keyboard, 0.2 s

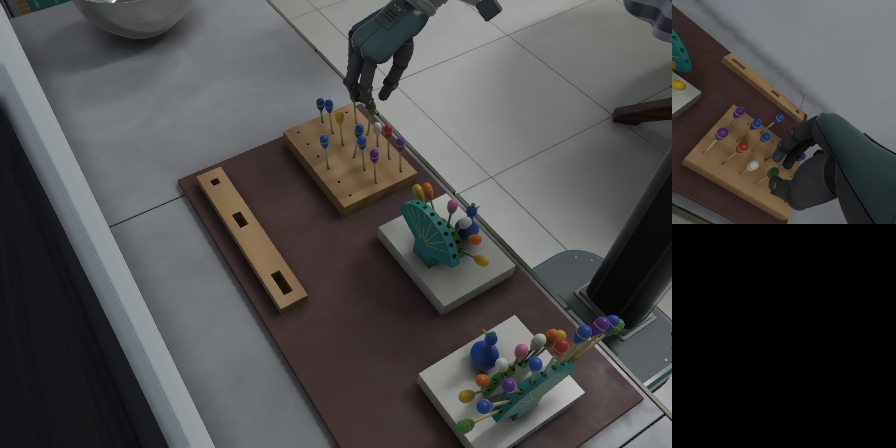R 56 594 705, -10 99 -5, -84 -11 -53, 15, tips 15 32 124, 24 62 125, 6 61 125, -10 40 66, -21 39 60. Base. Camera 1585, 0 79 62, 100 0 0

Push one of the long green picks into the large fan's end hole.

> a1 f9 w1 x3 thumb 0 2 0 index 0 -3 -1 middle 1 -3 0
